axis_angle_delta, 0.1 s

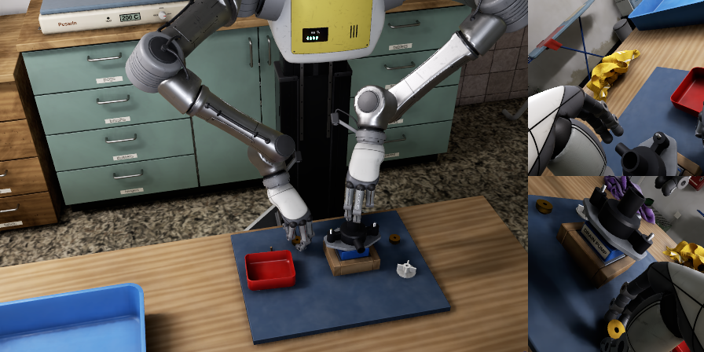R 529 -166 31, 0 0 -100, 92 40 0, 17, tips 16 35 133, 26 67 135, 6 70 135, -11 47 60. L 602 -46 175, 0 0 -100, -93 38 0, 53, tips 13 -16 134, 25 -85 135, 7 -85 135, -11 -43 71. Base. Camera 1642 -366 1061, -80 9 -59, 13 99 -3

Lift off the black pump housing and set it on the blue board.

right position: -0.1 0.1 0.1; gripper: 0.4; thumb: 0.0 0.0 0.1; index: 0.0 -0.1 0.0; middle: 0.0 -0.1 0.0; ring: 0.0 -0.1 0.0
left position: 0.0 -0.1 -1.8; gripper: 4.2; thumb: 0.1 -0.7 0.0; index: 0.0 0.7 0.0; middle: 0.0 0.7 0.0; ring: 0.0 0.0 0.0
base: 0.0 0.0 0.0
